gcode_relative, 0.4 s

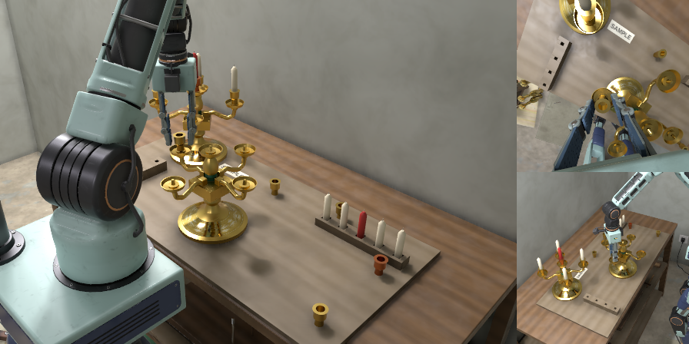R 432 330 1014, -1 -4 -100, 71 -70 2, 39. Base. Camera -275 -615 1613, 62 60 -51, 70 -71 1

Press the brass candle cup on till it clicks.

G91 G1 X0.0 Y-0.1 Z13.1
